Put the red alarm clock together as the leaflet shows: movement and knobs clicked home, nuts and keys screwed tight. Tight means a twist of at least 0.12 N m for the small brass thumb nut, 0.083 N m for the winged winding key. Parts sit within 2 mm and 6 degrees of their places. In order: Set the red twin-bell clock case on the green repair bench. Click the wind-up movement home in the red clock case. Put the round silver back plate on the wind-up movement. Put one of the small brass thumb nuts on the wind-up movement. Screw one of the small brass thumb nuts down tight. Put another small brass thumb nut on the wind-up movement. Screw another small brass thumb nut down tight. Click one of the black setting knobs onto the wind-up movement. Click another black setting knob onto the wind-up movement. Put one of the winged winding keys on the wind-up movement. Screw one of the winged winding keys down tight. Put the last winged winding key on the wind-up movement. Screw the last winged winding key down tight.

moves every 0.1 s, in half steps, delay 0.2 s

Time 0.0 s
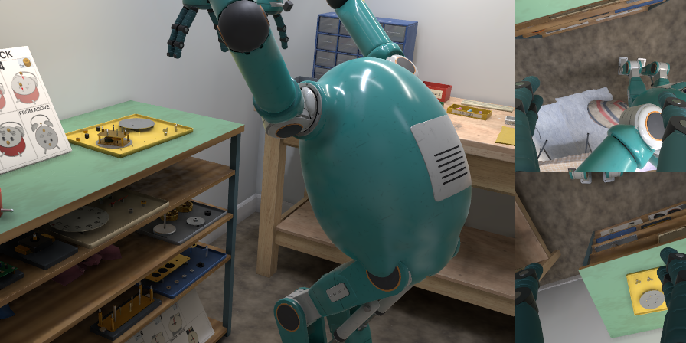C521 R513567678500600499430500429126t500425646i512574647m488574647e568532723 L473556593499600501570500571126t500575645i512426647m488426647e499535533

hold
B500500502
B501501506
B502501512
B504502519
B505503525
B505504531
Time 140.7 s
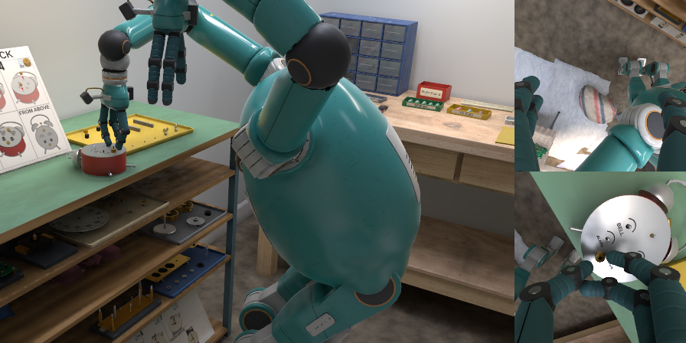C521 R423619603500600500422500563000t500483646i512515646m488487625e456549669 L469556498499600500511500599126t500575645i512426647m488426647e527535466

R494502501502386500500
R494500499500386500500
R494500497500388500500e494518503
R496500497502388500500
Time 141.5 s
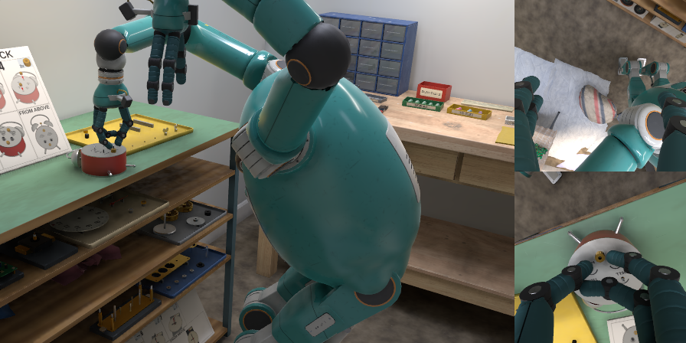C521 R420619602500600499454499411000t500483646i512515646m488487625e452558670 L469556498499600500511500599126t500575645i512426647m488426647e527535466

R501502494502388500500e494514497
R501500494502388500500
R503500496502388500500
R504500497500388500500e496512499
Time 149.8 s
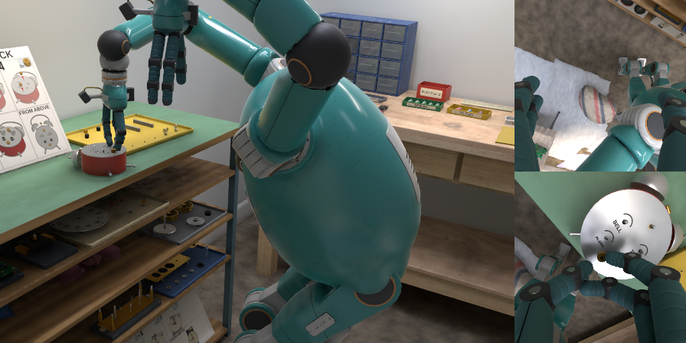C521 R423619603500600500435500576000t500483646i512514645m488487625e455551670 L469556498499600500511500599126t500575645i512426647m488426647e527535466

R494500501500384500500
R492500501500382500500e492520501
R494500499502382500500e492516497
R494500497502384500500
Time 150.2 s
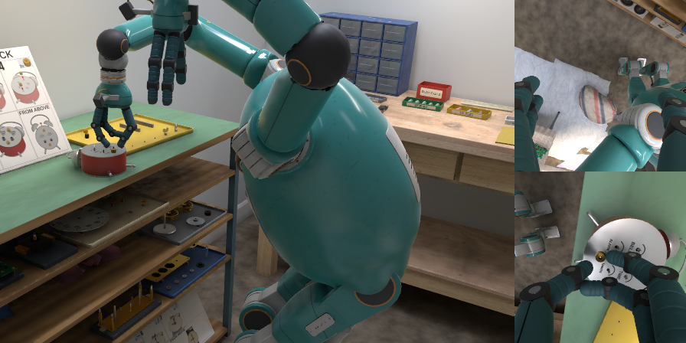C521 R422619603500600499400500500000t500483646i512515647m488487625e453556671 L469556498499600500511500599126t500575645i512426647m488426647e527535466

R494502497500384500500e492516497
R495500495500382500500
R497500494500382500500
R501502494500382500500
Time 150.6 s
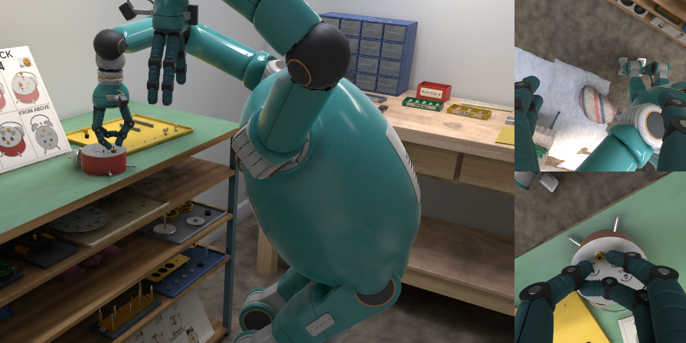C521 R420619603500600499435500424000t500483646i512515647m488487625e452559670 L469556498499600500511500599126t500575645i512426647m488426647e527535466

R501500494500382500500e494514497
R501500494500384500500
R503500494502384500500
R503500494502382500500e496512497
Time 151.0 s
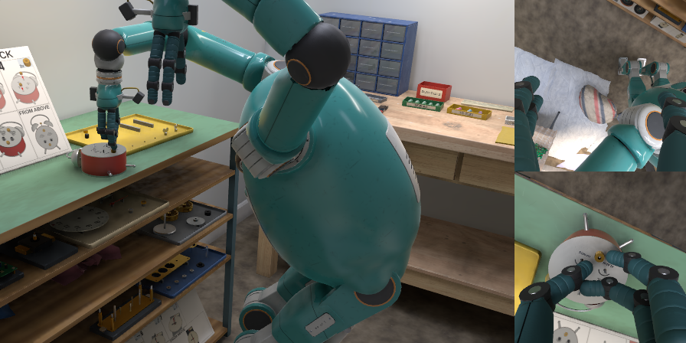C521 R420619601501600499517499402000t500483646i512515647m488487625e450563670 L469556498499600500511500599126t500575645i512426647m488426647e527535466

R505500495500384500500
R506500497500384500500
R506500499500382500500e498510502
R504500501500382500500
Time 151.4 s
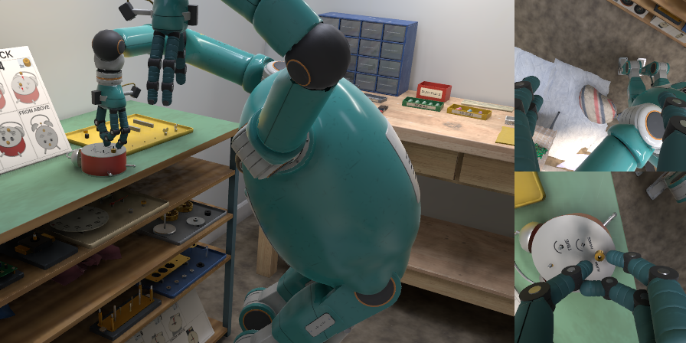C521 R421619600501600500586499449000t500483646i512515647m488487625e449567669 L469556498499600500511500599126t500575645i512426647m488426647e527535467

R504502501500390500500
R504510501500432500500
R502512500500476500500
R500512500500496500500
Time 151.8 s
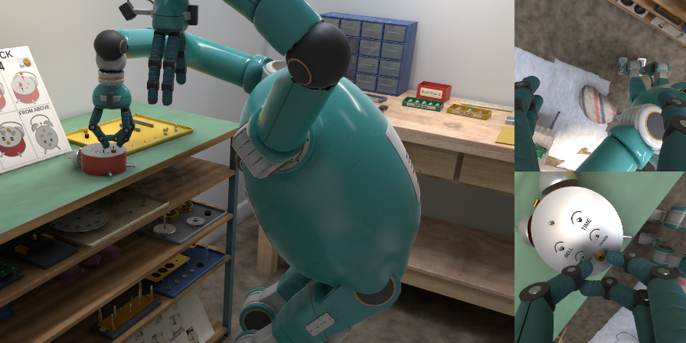C521 R422619600501600500596499527000t500483646i512515647m488487625e448570669 L469556498499600500511500599126t500575645i512426647m488426647e527535466

R500508500
R500504500
hold
hold
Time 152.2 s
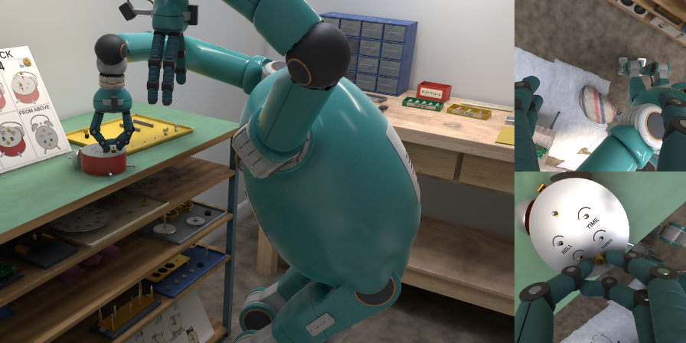C521 R422621600501600500595500532000t500483646i512515647m488487625e448571670 L469556498499600500511500599126t500575645i512426647m488426647e527535466

Rt500511498i500490498
Rt500524489i500480490
hold
Rt500522488i500478488
Rt500528481i500479487
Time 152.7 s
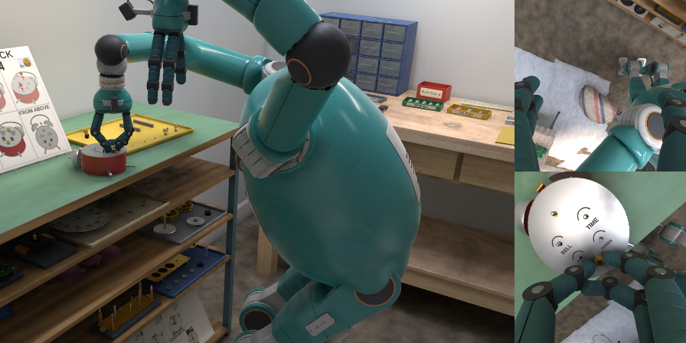C521 R422621600501600500595500532000t500491644i512507644m488488626e448571670 L470556498499600500511500599126t500575645i512426647m488426647e527535466

Rt500528480
hold
Ri500477486
Ri500475486
hold
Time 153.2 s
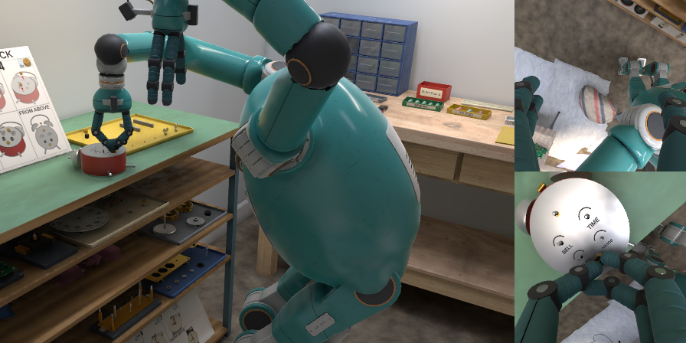C521 R422621600500600500595500532000t500494643i512509644m488489626e448571670 L469556498499600500511500599126t500575645i512426647m488426647e527535466

hold
R498508500500510500500
R494512499500528500500e500496498
R492514499500562500500e500496498
R492514501500592500500e502492500
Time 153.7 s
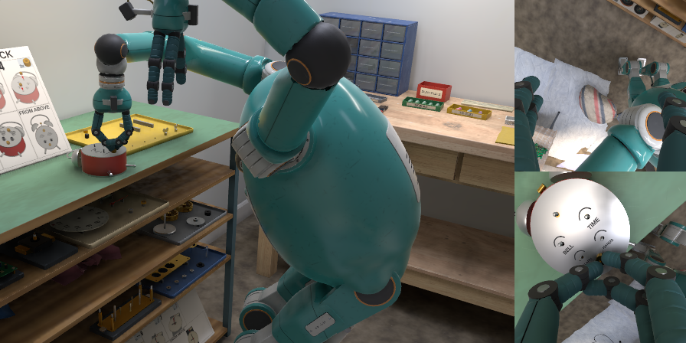C521 R422621600500600500596500526000t500495643i512510644m488489626e448570669 L470556498499600500511500599126t500575645i512426647m488426647e527535466

R492512503500606500500
R493512505500610500500
R493512505498610500500
R495512505498610500500e503492504
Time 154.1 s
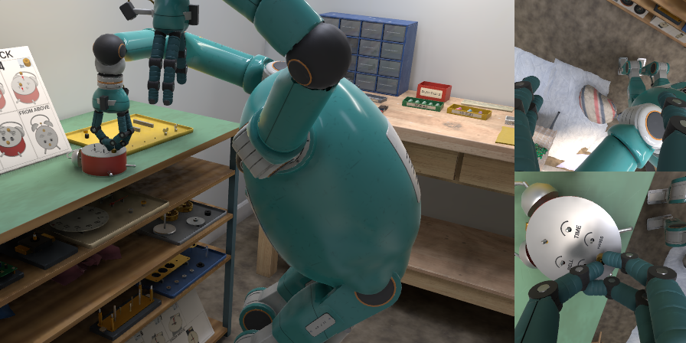C521 R421621601500600500588500452000t500495642i512510644m488489626e449568669 L470556498499600500511500599126t500575645i512426647m488426647e527535466

R497512506500610500500e505486505
R497514506500610500500e505490507
R499514506500612500500e503494504
R501514506500612500500e503494504
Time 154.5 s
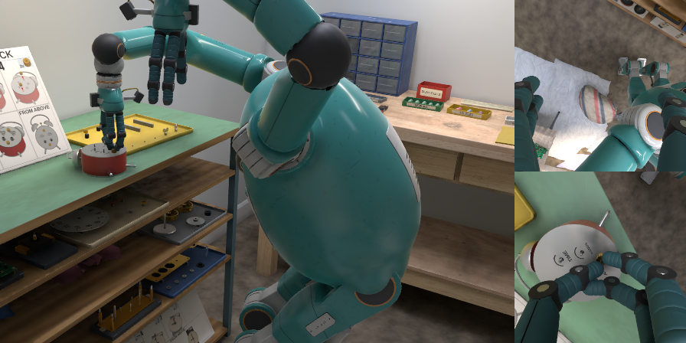C521 R420621602500600499526499403000t500495642i512510644m488489626e450565670 L470556498499600500511500599126t500575645i512426647m488426647e527535466

R501514504500610500500e505488505
R503514504500610500500
R504514503500610498500
R506514503500610498500
